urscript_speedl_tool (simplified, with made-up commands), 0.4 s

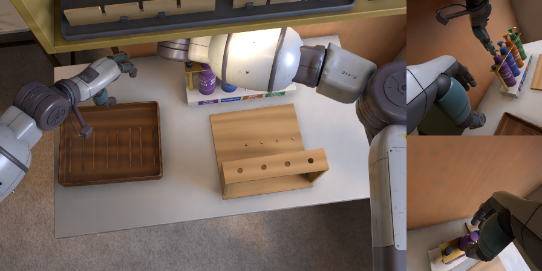R 2 924 584, 2 100 5, 62 -5 78, 47, tips 21 24 153, 29 91 155, 6 92 154. L -220 927 469, 18 95 26, -54 31 -78, 67, tips 22 -14 153, 30 -102 155, 6 -102 154. Base. Camera 1195, 0 94 34, 100 0 0

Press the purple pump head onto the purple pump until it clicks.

right: speedl(in_tool([-0.134, 0.072, -0.095, -0.08, 0.12, -0.55]), a=5)
right: rq_move(153)
right: set_thumb([0.000, 0.000, 0.000])
right: set_index([0.000, 0.000, 0.000])
right: set_middle([0.000, 0.000, 0.000])
left: speedl(in_tool([0.000, 0.000, 0.000, 0.00, 0.00, 0.00]), a=5)
left: rq_move(111)
left: set_thumb([0.000, 0.000, 0.000])
left: set_index([0.000, 0.000, 0.000])
left: set_middle([0.000, 0.000, 0.000])
set_base([0.000, 0.000, 0.000])
